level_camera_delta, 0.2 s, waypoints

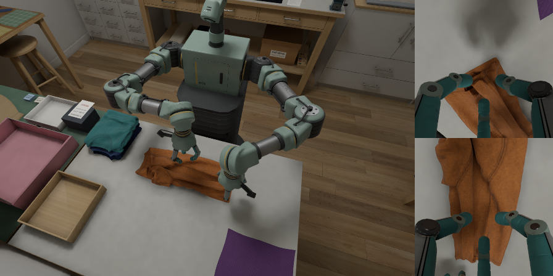R -92 753 453, -2 100 -8, 69 7 72, 39, tips 0 -28 147, 23 13 147, -24 14 147. L 83 784 331, 1 100 5, -30 6 -95, 39, tips 0 28 147, 23 -14 147, -24 -14 147. Base. Camera 863, 0 81 59, 100 0 0

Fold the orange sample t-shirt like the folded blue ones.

R543501504497515499501t500500500i501500500m500500500 L496496491503500499502t500501500i502499500m500500500 B500500500
